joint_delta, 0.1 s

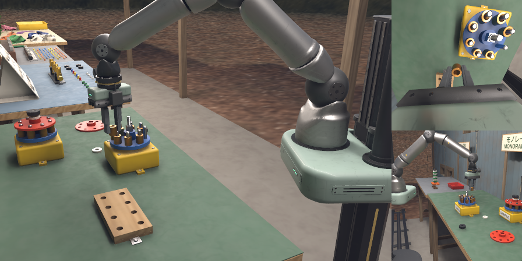R joints -9 41 -14 81 11 59 46, 645 4 159, 1 0 -100, -80 -60 -1, 23. Torso joints 524. Base. Camera 434 1013 527, -3 -94 -35, -100 3 0

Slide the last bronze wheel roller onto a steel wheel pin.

R517454475561508495530477
